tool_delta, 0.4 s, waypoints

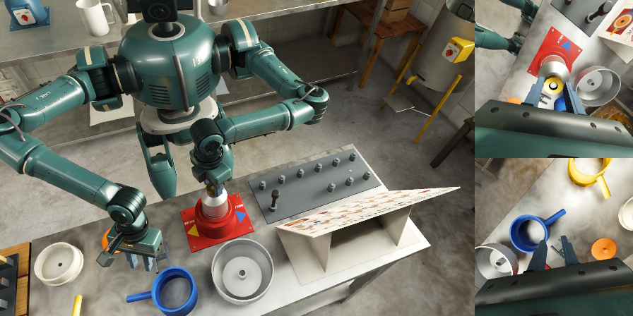R -232 761 248, -5 97 -26, -98 0 19, 28. L -62 710 442, 1 100 0, 65 -1 -76, 39. Base. Camera 926, 0 80 60, 100 -1 0

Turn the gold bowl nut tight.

R500500500 L499500500500500491506 B500500500
